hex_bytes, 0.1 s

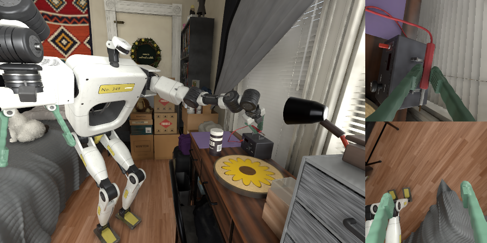R -362 204 389, 0 100 0, -60 0 -80, 124. L 416 290 856, 47 71 52, 80 -59 9, 14. Camera 1225, 1 29 96, 100 -3 0

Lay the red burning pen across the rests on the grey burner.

8008008008008008000007E67E182F800800800EEF
